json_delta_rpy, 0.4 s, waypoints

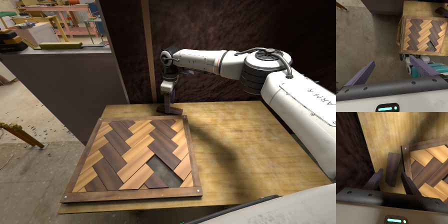R 606 -143 45, 0 0 -100, -86 51 0, 67. L 360 377 449, 0 0 -100, 0 -100 0, 128. Base. Head -14 46. Camera 148 -19 489, 67 -17 -72, -24 -97 0

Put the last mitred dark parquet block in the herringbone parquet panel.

{"right": {"position": {"x": 0.1, "y": 0.6, "z": -16.0}, "rotation": {"roll": -0.1, "pitch": -0.3, "yaw": 0.2}}, "left": {"position": {"x": 0.1, "y": 0.0, "z": 0.0}}}
